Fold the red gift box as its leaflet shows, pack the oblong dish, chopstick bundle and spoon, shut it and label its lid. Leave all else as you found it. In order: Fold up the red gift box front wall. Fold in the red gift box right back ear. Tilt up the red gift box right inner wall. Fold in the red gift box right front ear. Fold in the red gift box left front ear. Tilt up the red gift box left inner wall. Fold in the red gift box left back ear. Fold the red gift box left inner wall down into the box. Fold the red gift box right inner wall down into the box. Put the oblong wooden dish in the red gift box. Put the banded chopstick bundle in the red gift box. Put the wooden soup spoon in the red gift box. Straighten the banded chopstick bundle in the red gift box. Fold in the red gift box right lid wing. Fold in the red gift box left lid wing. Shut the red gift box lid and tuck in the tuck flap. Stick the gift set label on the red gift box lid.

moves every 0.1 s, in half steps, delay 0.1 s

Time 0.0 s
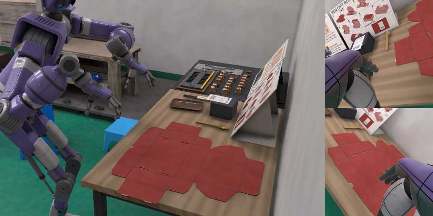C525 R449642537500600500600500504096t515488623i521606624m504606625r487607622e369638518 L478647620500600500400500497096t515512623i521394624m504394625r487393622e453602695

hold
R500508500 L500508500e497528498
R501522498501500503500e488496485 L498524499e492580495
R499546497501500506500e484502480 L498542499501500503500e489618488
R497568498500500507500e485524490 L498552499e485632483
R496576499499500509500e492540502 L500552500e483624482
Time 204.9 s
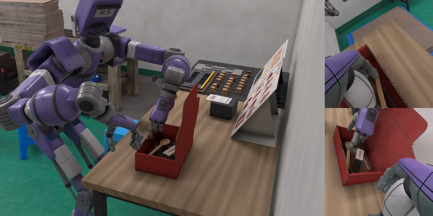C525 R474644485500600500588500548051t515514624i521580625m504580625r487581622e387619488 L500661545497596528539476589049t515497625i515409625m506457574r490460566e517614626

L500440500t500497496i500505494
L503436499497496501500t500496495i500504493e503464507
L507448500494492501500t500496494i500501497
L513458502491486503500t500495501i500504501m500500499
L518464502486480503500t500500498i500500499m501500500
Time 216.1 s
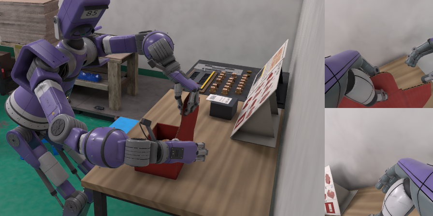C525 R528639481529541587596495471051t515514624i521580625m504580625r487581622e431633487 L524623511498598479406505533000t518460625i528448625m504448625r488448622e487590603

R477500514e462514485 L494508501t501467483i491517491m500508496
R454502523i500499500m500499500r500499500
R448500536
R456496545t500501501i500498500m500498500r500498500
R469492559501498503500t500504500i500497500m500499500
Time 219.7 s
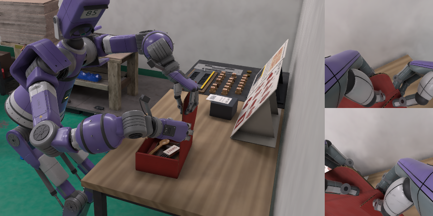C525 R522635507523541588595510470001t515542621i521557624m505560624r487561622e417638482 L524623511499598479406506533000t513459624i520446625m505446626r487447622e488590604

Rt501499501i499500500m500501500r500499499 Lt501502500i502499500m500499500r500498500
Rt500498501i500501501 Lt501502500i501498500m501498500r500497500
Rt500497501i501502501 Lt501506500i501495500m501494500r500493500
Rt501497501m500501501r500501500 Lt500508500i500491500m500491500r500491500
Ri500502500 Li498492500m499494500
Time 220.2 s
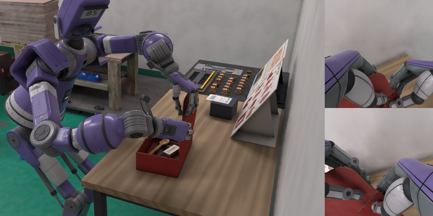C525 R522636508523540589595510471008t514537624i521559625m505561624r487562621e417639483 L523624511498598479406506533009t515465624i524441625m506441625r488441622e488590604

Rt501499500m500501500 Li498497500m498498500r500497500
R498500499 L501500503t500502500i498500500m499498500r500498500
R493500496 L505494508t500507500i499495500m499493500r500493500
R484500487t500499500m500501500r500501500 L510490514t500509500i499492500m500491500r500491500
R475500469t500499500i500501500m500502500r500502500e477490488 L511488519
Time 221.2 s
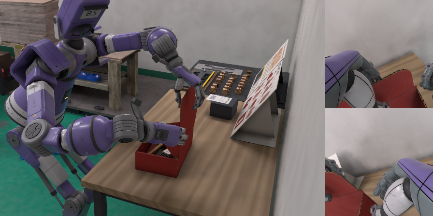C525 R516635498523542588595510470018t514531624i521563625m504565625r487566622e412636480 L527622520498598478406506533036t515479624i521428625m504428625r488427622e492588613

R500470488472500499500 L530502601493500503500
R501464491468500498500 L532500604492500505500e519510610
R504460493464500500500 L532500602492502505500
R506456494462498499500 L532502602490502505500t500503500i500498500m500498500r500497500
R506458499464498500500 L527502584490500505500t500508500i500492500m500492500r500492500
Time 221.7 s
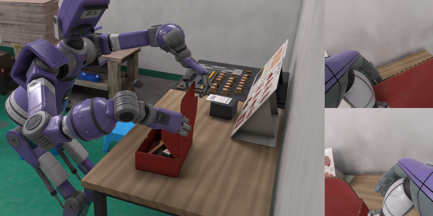C525 R516628495522564574595502470035t515522624i521572625m504572625r487573622e415628478 L535622546496596471406506533036t515479624i521428625m504428625r488427622e498592642

R506458502466500502500 L525502571487500506500
R508452510467500500500 L525506557481500507500e491522568
R514446523467500500500 L531510551475498510500
R518438538464500500500 L534516546469498511500
R522438550466500502500 L538520541466498511500
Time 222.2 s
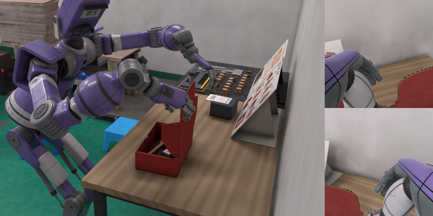C525 R519614497522585547595492472035t515522624i521572625m504572625r487573622e422619478 L543623565490588454405505531052t515486624i521420625m504420625r487419622e497599662

R525444561468500501500 L536522536464500512500
R526456567473500501500 L533524531465500510500
R524474573481500500500 L530530531464500512500
R523492575488500500500 L525532528465500510500
R524502585491500499500e541490529 L524540525464502512500
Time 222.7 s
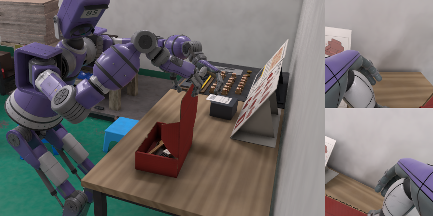C525 R525603513521594525596486474035t515522624i521572625m504572625r487573622e436609485 L552629573481567428405505530052t515486624i521420625m504420625r488419622e493612674

R527504594494500498500e543488533 L522540524465502510500
R529506598497500498500 L521542523467502510500
R529506598497500498500 L519534519471500508500
R527506594496500499500 L511522509482500505500
R524506580496502499500 L503508502493500503500
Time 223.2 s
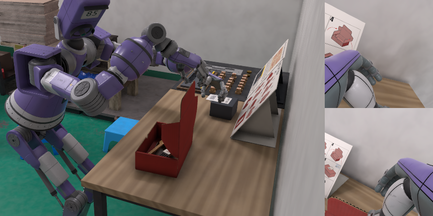C525 R532605535522595521595484475035t515522624i521572625m504572625r487573622e448606494 L557637578476544413405505529052t515486624i521420625m504420625r488419622e489628676

R514504548
R505502515
R500500500
hold
hold
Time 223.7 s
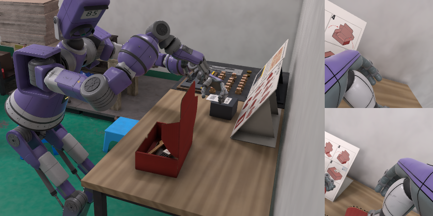C525 R535605546522596519595483474035t515522624i521572625m504572625r487573622e454605501 L557638578475541412404505529052t515486624i521420625m504420625r488419622e489630676

hold
L502500501
hold
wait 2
R495522516499498504500t500502500r500498500
R490544530501498510500t501507499i500497500m500499500r500495500
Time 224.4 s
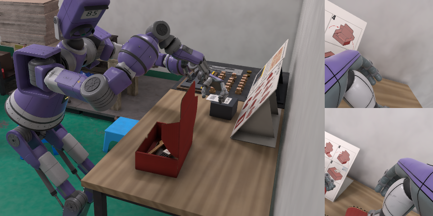C525 R535606546522596519595483474035t515522624i521572625m504572625r487573622e454605501 L557638579475541412404505529052t515486624i521420625m504420625r488419622e489630676

R493556529501498513500t500504500i500496500m500496500r500495500
R498558518500500512500t500503500i500496500r500496500e502518504
R500558507500500512500t499502500i500496500m500496500
R502552501501500510500t500504499i500498500m500499500
R503534499t501516496i500492498m500496499
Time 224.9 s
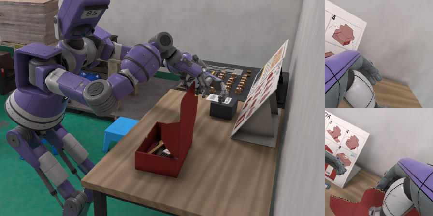C525 R534620551512597519597493475024t515527624i521567625m504568625r487567622e455610503 L557638579475541412404505529052t515486624i521420625m504420625r488419622e489629676

R503512499499500502500t500499500i501500500m499500500
Rt500506499i500496499m500497499
Rt499494502i500502501m500499501r500497500
Rt500499502i500498501m500497501r500495500
Rt500499502m500497501r500495500
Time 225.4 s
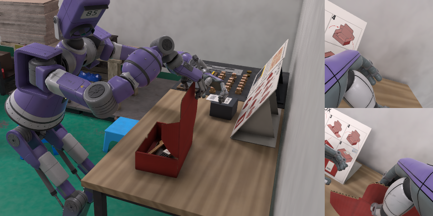C525 R534623551510598519597495475016t515533623i521563625m504565625r487565622e455612503 L557638579475541412404505529052t515486624i521420625m504420625r488419622e489630676

Rt500503500i500496500m500495500r500495500
Rt500505500i500495500m500495500r500495500
Rt500505500i500495500m500495500r500494500
Ri500495500m500495500r500494500
Rt500504500i500495500m500495500r500494500
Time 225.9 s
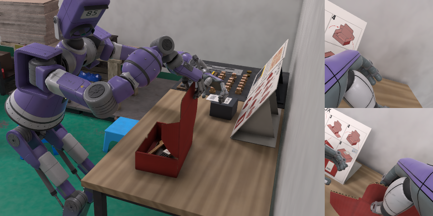C525 R534623551510598519597495475005t515537624i521557625m504558626r487556622e455612503 L557638579475541412404505529052t515486624i521420625m504420625r488419622e489630676

Rt500504500i500495500m500495500
Ri500495500m500495500
Rt501512495i499494497m500497498r501497499
Rt503524489i499488494m500495496r501496498
Rt504532483i499484491m501493495r501495498 L498500496
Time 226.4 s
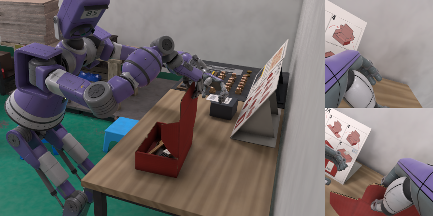C525 R534623551510598519597495475000t515539624i521553626m504553625r487552622e455612503 L557638579475541412404505529052t515486624i521420625m504420625r488419622e489630676

Rt504530485i499483492 L490502479
Rt503530485m501492496 L483504460498498499500e507490493
Ri497482492r501494497 L487504468e506490494
Ri503482492 L496502488500498500500e501496498
R500504500 L500500500
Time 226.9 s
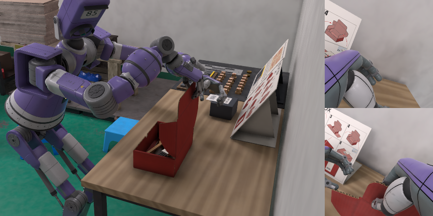C525 R534623551510598519597495475000t516541624i521553625m505553625r488551622e455612503 L555639573476540412404506528052t515486624i521420625m504420625r488419622e490628675

R503508499 L494500501
L473500501
Rr500497498 L448500502i500501500m500501500r500501500
R500508500 L438496496
L437494483t501500500i500502500m500502500r500502500
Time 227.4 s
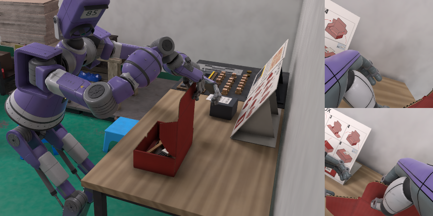C525 R534624551510598519597494475000t517541624i522553625m505552625r487551621e455612503 L548639573477541412404505528049t514484624i521420625m504420625r488420622e488627679

L442492467501502503500r500501500
L451490458501500506500t502498500i500502500m500502500r500503500
L463490454502500508500t502498500m500501500r500503500
L474490455502500508500t503491499i500506499m500502499r500505500e516492475
L487494465502500508500t503481496i500511498m500506499
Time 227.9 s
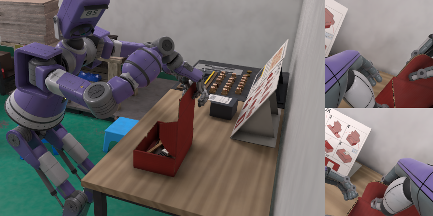C525 R534624551511598519597494475000t517541624i522553625m505552625r487551621e455612503 L535637566475541412404502528044t513481624i521422625m504422625r488423622e488623681

L492496471503500507500t504479496i500512498m500507499r500504500
L500500478501500506500t504477493i500513497m500508498r500504500
Rt501530485m499493497 L500500481501500503500t503481493i500513497m500506498
L501500484501500503500t503483494i500515497m500508499
L500500486502500504500t502489496i499515496m500508499r500505500
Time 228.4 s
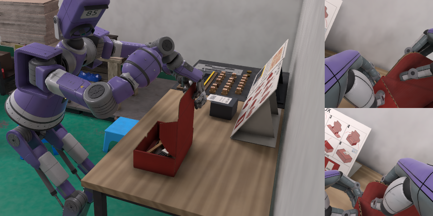C525 R534624551511598519597494475000t517541624i522553625m504552625r487551621e455612503 L534636559473541413404496528009t516457618i521434623m504432623r488429622e491622676

L502500487t502490497i499515496m500508499r500507500
L500500488501502503500t502489496i499515496m500508499r500507500
L499502490499502504500t502487495r500505500
L498502489t502486494i500513496m500506499r500505498
L499502487501500503500t502486494i500513496m500506499r500505498
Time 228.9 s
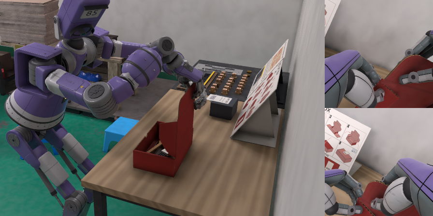C525 R534624551510598519597494475000t517541624i522553625m504552625r487551621e455612502 L535636557472541413404493528000t516455619i520441623m504438623r487436622e492622673

Rt500530485r501497499 L499502487502502504500t502485493m500506498
L500502488502502504500t502483492i500513496m500506498r501503499
L502502487m501506498
L502500487501500503500t503482492
L502500487
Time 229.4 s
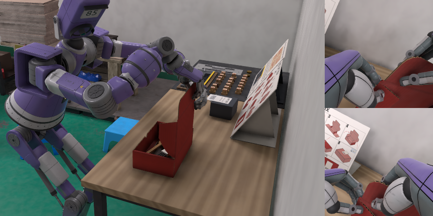C525 R534624550511598519597494475000t516541624i522553625m503552625r488551621e455612502 L535636556471541413404491528000t515456620i520442624m504440623r488438621e493621672

hold
L499500490499502502500
hold
Rt501529485i498481490
hold
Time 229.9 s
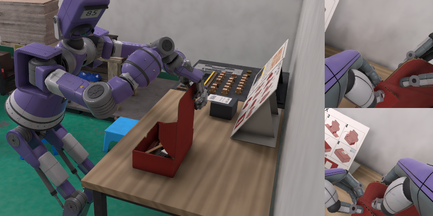C525 R535624550511598518597494475000t515541624i522553625m503552625r488551621e455612502 L536635556471540413404490527000t515456620i520443624m505440623r488438621e493621671

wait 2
Rt501522490i500485493m501494497
Rt500508497i500495498m500498499r500499500
Rt500499500i501500500m500501500r500501500
Rt501499500i501501500r500501500
Rt501498500i501501500m500501500r500502500
Rt501498500i500501500m500502500r500502500 Lt504479490i500513495m500507498r500502499
